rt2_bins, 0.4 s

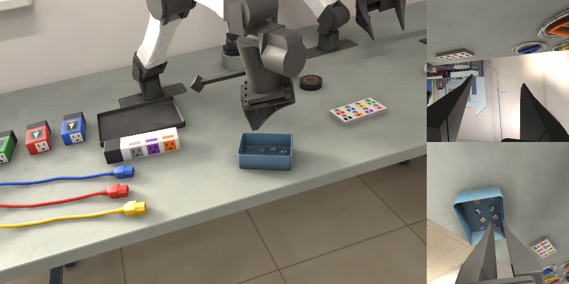R 457 -157 879, -5 24 -97, -89 42 15, 17. L 282 325 918, 82 -19 -54, 37 90 24, 75. Camera 1068 -429 1312, -78 23 -58, 35 93 -11

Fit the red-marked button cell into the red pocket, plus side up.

0 115 118 105 127 130 126 197 128 128 128 128 128 128 0
